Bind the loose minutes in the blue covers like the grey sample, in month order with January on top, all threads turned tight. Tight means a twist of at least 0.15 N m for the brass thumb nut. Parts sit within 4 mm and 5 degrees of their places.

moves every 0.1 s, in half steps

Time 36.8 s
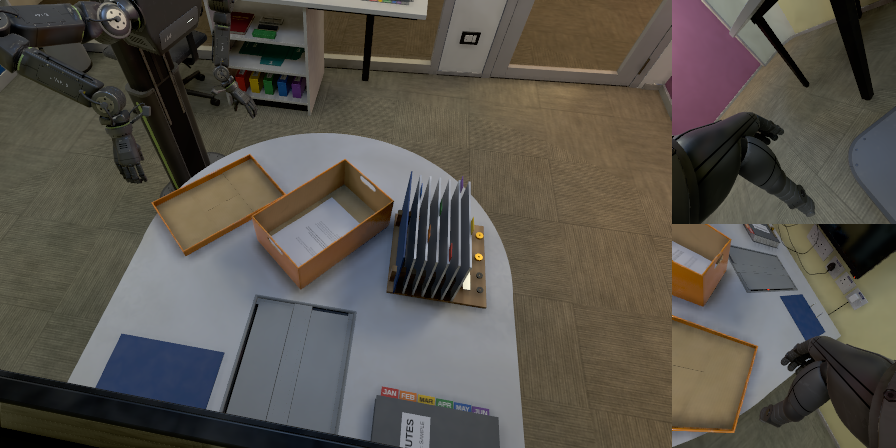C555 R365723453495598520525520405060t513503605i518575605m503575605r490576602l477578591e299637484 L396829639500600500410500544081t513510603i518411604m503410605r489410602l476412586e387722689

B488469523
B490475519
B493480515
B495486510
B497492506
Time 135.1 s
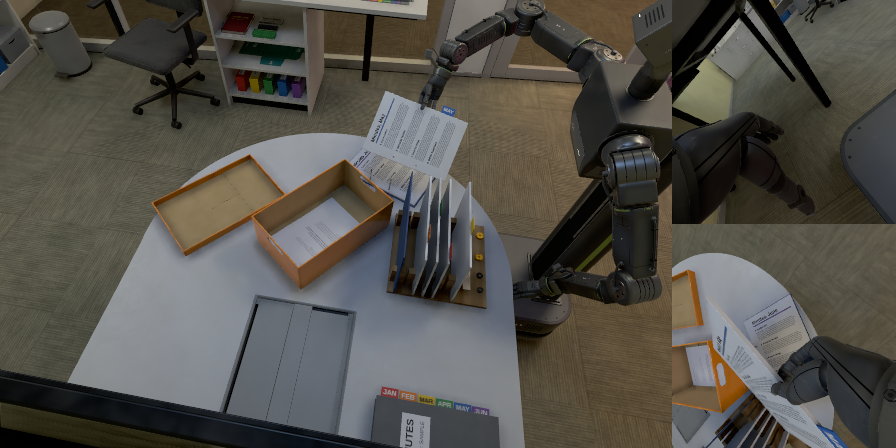C555 R577730530464525410479592534001t513532605i516546605m504546605r490541601l477543591e666685593 L677852417500600500598500481081t513510603i518411604m503410605r489410602l476412586e701745373

R488538501453526498500
R486544508453526501500
R481554515451522502500
R476562521451520505500
R472576526452516507500
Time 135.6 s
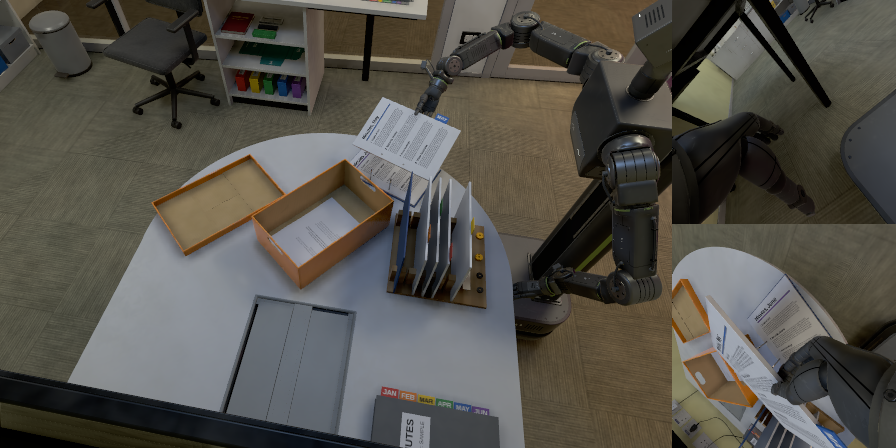C555 R573738532450498414483598507001t513532605i516546605m504546605r490542602l477543591e668698593 L677852417500600500598500481081t513510603i518411604m503410605r489410602l476412586e701745373

R474588528456512509500
R482590522468510507500
R491582515
R499556506
hold
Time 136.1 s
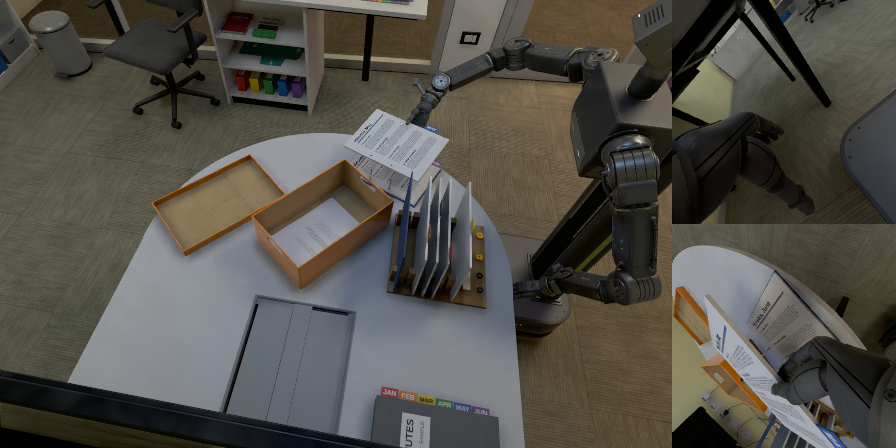C555 R569754536445480419480597489001t513532605i516546605m504546605r490542602l477543591e669716588 L677852418500600500598500481081t513510603i518411604m503410605r489410602l476412586e701745373

hold
hold
R502498499497500502500
hold
hold
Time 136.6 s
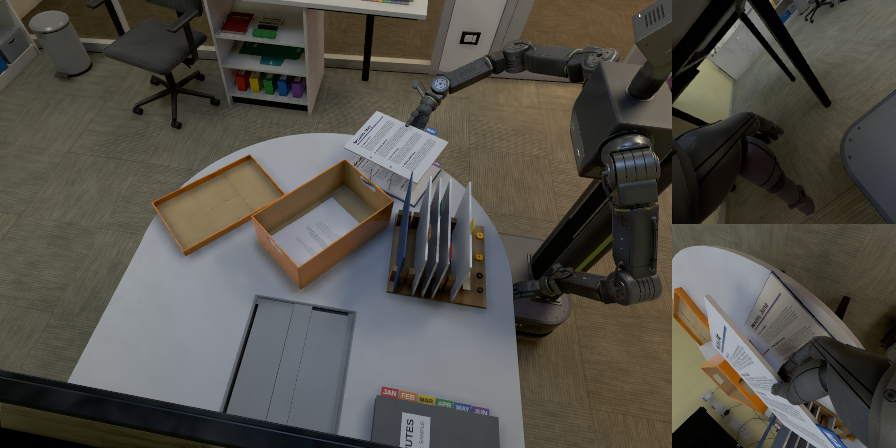C555 R569755536445479419480597488001t513532605i516546605m504546605r490542602l477543591e669718588 L677852417500600500598500481081t513510603i518411604m503410605r489410602l476412586e701745374

hold
R499510498506496501500
R498524497511494501500
R498540497516492501500
R498546497513492500500
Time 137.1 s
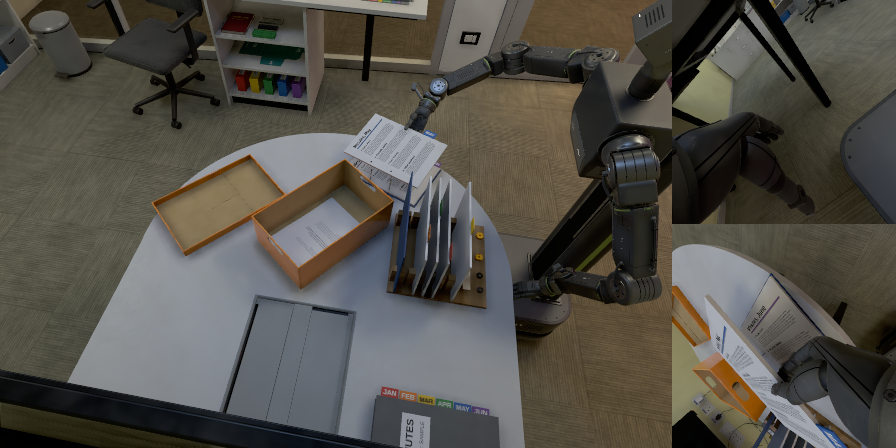C555 R569760535447483417480598493001t513532605i516546605m504546605r490542602l477543591e667718587 L677852417500600500598500481081t513510603i518411604m503410605r489410602l476412586e701745374

R499536498t500530483m499490495
hold
Rm500491496
R502498499501500502500m502494497
hold
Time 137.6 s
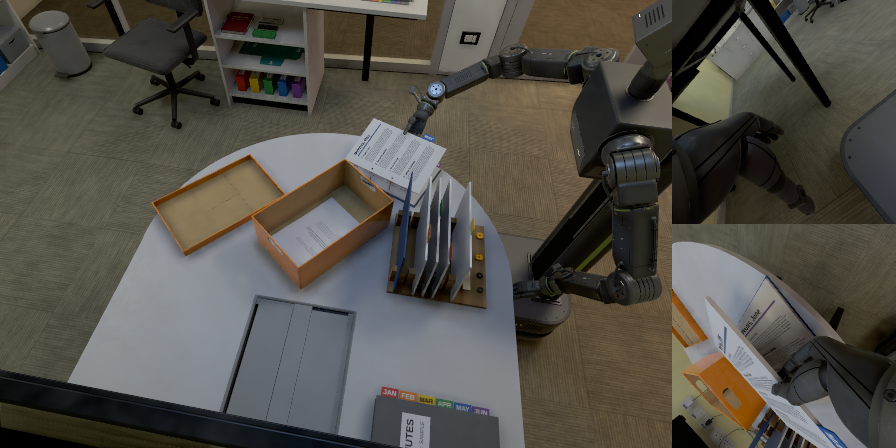C555 R568764535449486415480598496001t512532604i516547605m503546605r490542602l477543591e666720585 L677852417500600500598500481081t513510603i518411604m503410605r489410602l476412586e701745374

hold
Rm501492496
hold
R502498499496500501500
R502500499494502502500
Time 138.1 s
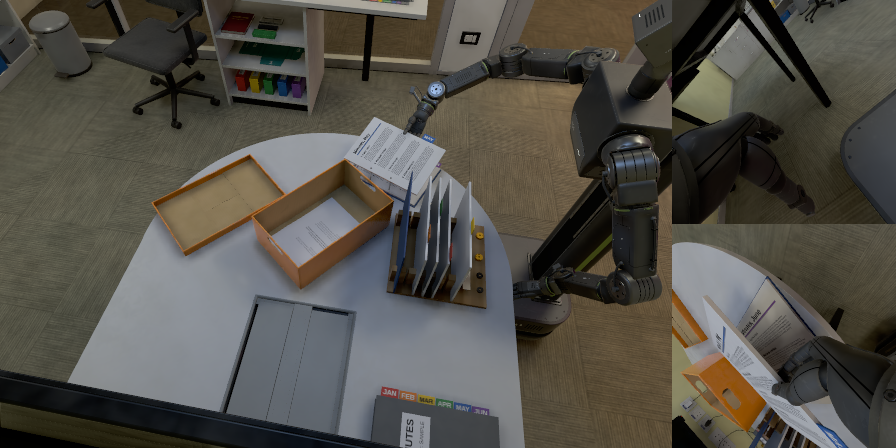C555 R568764535449486415480598496001t512532604i516547605m503546605r490542602l477543591e666720585 L677852417500600500598500481081t513510603i518411604m503410605r489410602l476412586e701745374

R500500497496502501500
R500500497500502500500
R502500499503500498500
hold
R503498500503500498500
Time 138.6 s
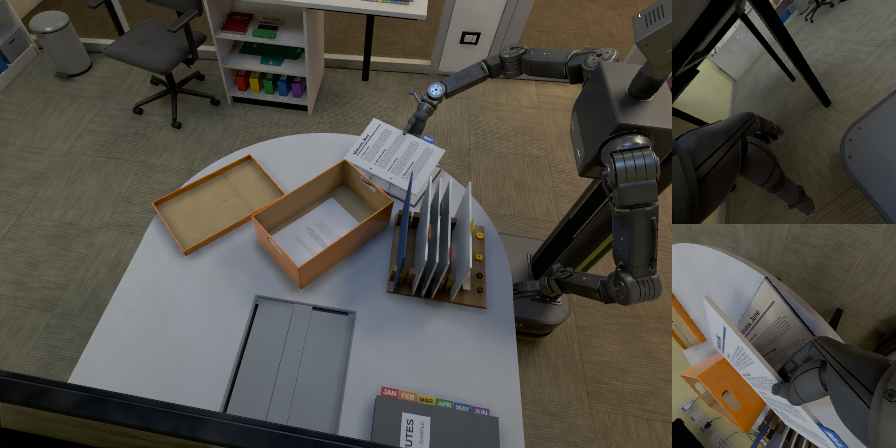C555 R568764535448487415481598497001t512533604i516547605m503546605r490542602l477543591e665720585 L677852417500600500598500481081t513510603i518411604m503410605r489410602l476412586e701745374

R504498502503500498500
hold
R505496504
R505496504502500499500
hold
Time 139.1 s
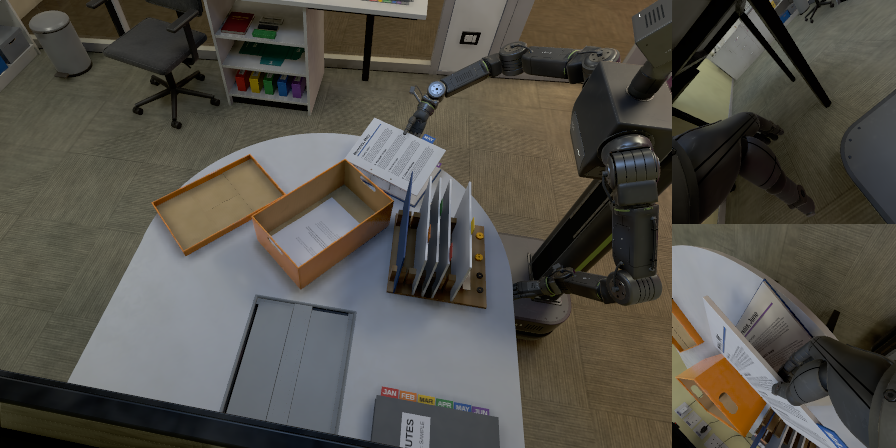C555 R569764536448490415482598499001t512533604i516547605m503546605r490542602l477543591e666718585 L677852417500600500598500481081t513510603i518411604m503410605r489410602l476412586e701745374

hold
hold
hold
R503498500506500495500t500516493i500492497m500496498r500498499
R504498499513500490500t500499500i500499500m500499500r500499500
R504498499519500485500i500501500m500501500r500501500l500501500
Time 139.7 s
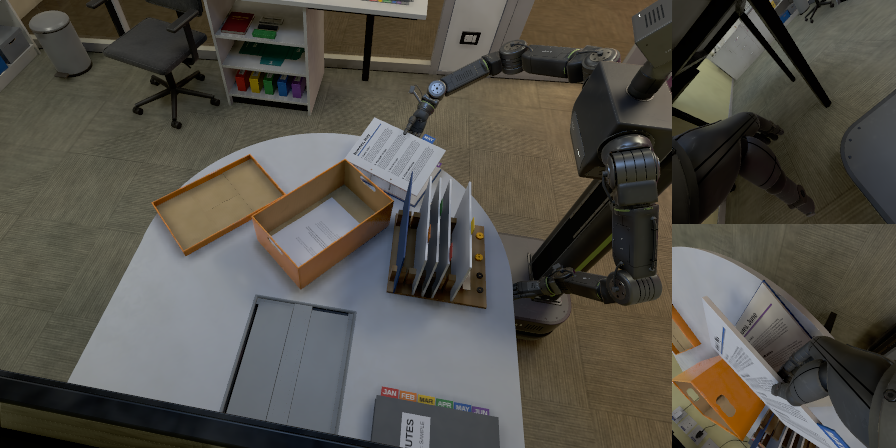C555 R569764536448494415485599502002t512531604i516547605m503546605r489543602l477543591e665716586 L677852417500600500598500481081t513510603i518411604m503410605r489410602l476412586e701745374

R503500498519500483500t500499500i500502500m500502500r500502500l500502500
R501508494526502478500t500499500i500502500m500503500r500502500l500503500
R498520491531502471500t500498500i500502500m500503500r500502500l500504500
R497528490536504467500t500492500i500509500m500509500r500511500l500509500
R495530491539504465500t500489500i501514500m500510500r500515499l499513500
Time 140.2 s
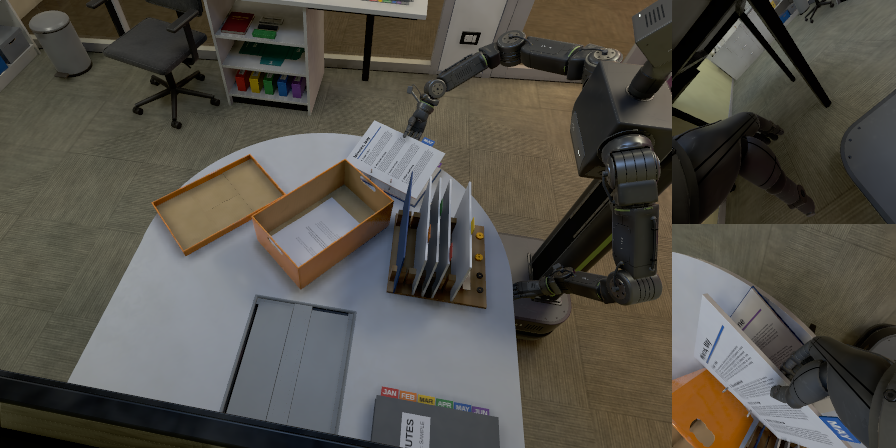C555 R569768535448517416500598519012t512528605i516553605m503552605r489549603l477549591e659707585 L677852418500600500598500481081t513510603i518411604m503410605r489410602l476412586e701745374

R494528489540506464500i502513499r500515499l500510501
R493524491540506464500t500495500i502508499m500504500r501510499l500506500
R494524492540506464500i501500500m500501500r501502500l500505500
R494524492540508464500i500495501r500497500l501504499
R495526494542508465500l501503500
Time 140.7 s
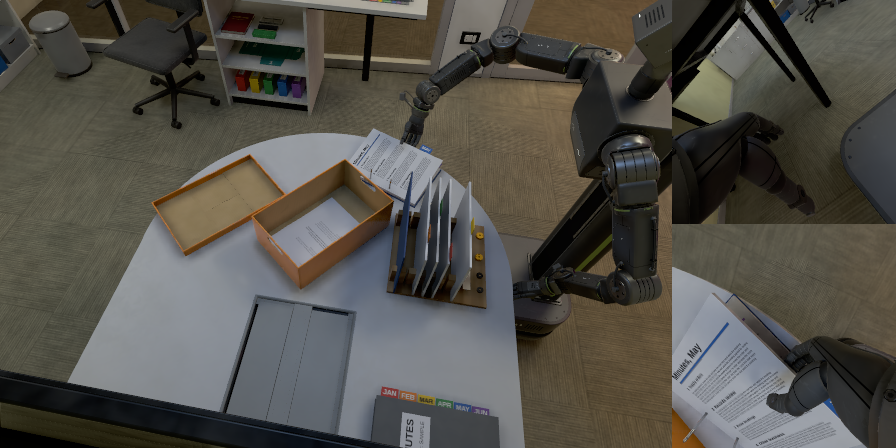C555 R568775534453549427524587543030t512519605i518563605m503561606r490562602l476563592e647699575 L677852417500600500598500481081t513510603i518411604m503410605r489410602l476412586e701745374

R496526495542508465500l501501500
R500524500541506468500m500499500
R505522504538504471500l500498500
R513514513530502477500l500497500
R517506522521500484500i500499500
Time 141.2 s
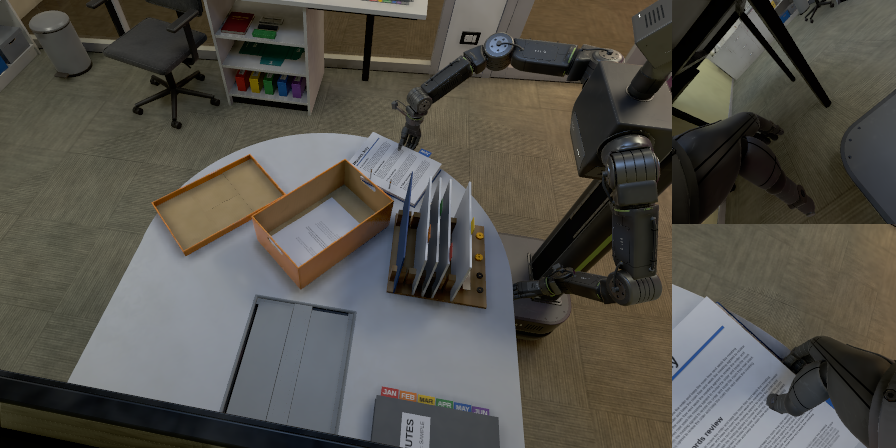C555 R568780534463575445541566562029t512519605i518560606m503560605r489561602l477564592e639698563 L677852417500600500598500481081t513510603i518411604m503410605r489410602l476412586e701745374

R518494524l500498500
R516480521r500499500
R511458514498500501500e511466524
R509436508494500505500e517456535
R506416505489500509500e520444543
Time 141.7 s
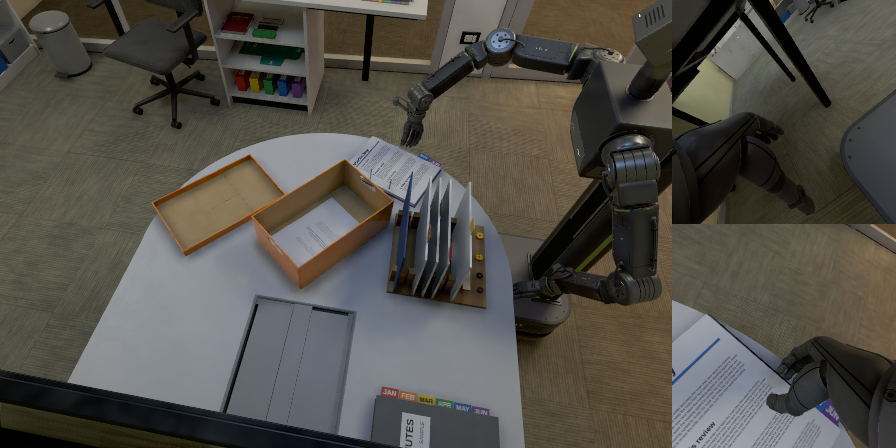C555 R570776538465578447543563565028t512519605i518559606m503560606r489560602l477562592e640694565 L677852417500600500598500481081t513510603i518411604m503410605r489410602l476412586e701745374

R505408504487500510500
R505416504486500508500
R504432502488500507500
R503456500
hold
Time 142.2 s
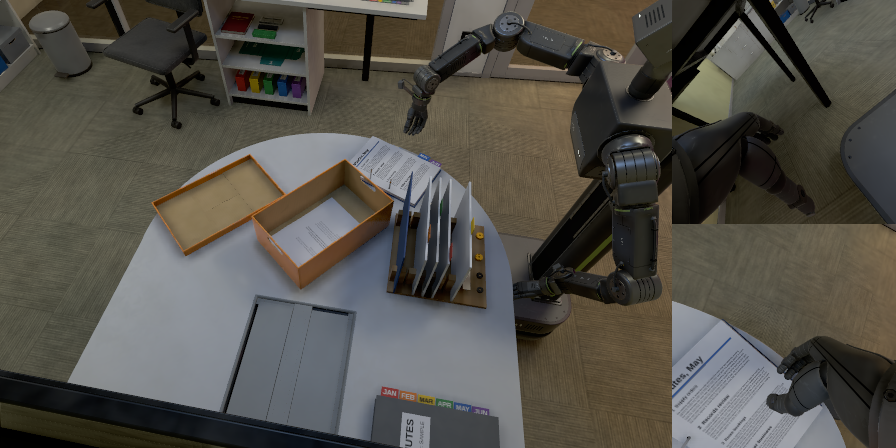C555 R571761538461571442539570559028t512519605i518559606m503560606r489560602l477562592e644685572 L677852417500600500598500481081t513510603i518411604m503410605r489410602l476412586e701745374

hold
hold
hold
R500500500504492502500t500503500i500496500m500496500r500498500l500497500
R497500500508482501500t500505500i500494500m500494500r500496500l500495500
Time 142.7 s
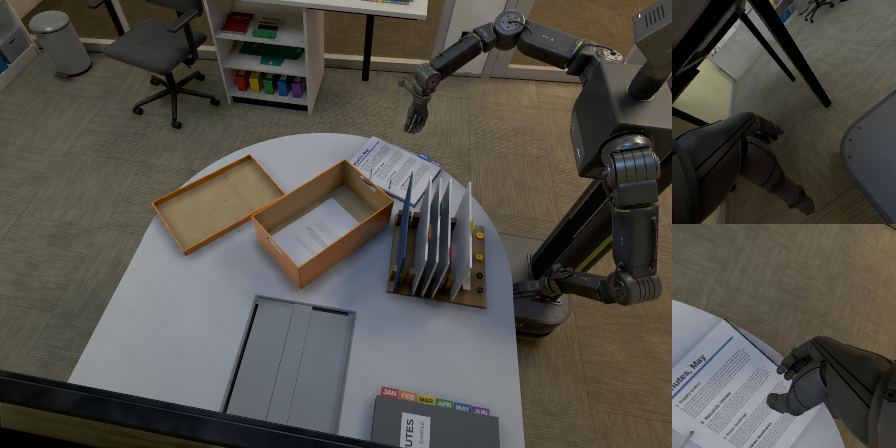C555 R570760538462571441538570560025t512520605i518557606m503558606r489559602l477560592e645685573 L677852417500600500598500481081t513510603i518411604m503410605r489410602l476412586e701745374

R494500499517472502500t500505500i500494500m500494500r500496500l500495500
R493500498520464503500t500505500i500495500m500494500r500496500l500495500
R491498495522458503500t500505500r500496500l500495500
R490496490522456503500t500501500m500499500r500496500
R490494487524456504500t501506498i500496499m500498499
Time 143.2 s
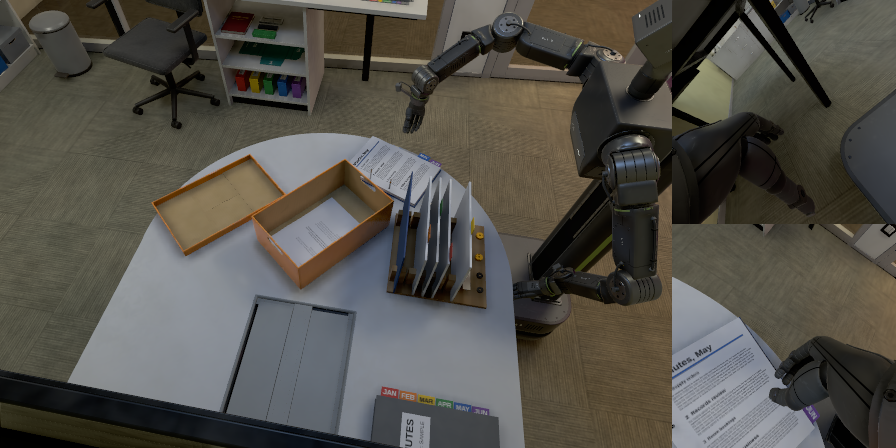C555 R569760538475578443520562576012t513526605i518551606m503551606r489552602l477553592e642685569 L677852417500600500598500481081t513510603i518411604m503410605r489410602l476412586e701745374

R489492483524454504500t500502500i500499500m500499500
R490488480524454504500e484484469
R490484475524454504500e482482466
R491480472521454504500e487478470
R492480466521454504500
